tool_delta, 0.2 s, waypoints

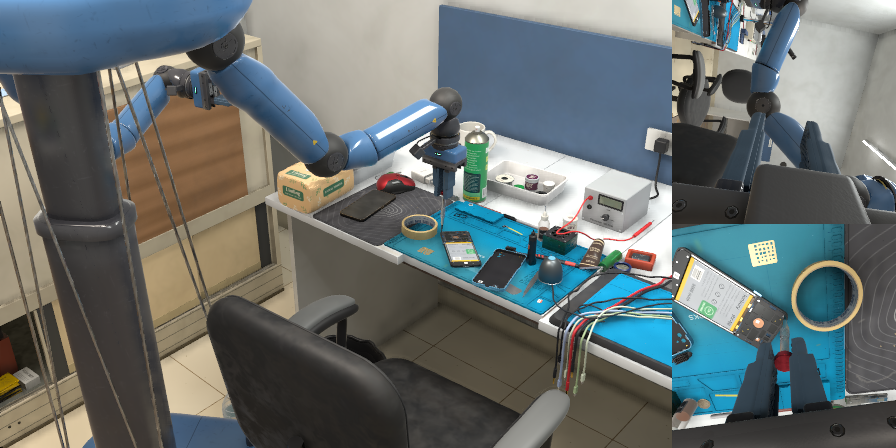R 219 897 1749, 0 100 0, -74 0 68, 16. L -271 677 1884, 86 1 -52, 0 -100 -1, 35. Base. Camera 1774, -2 49 87, 100 4 0

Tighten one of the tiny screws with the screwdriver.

R501499500500500446485 L500500500500501500500 B500500500
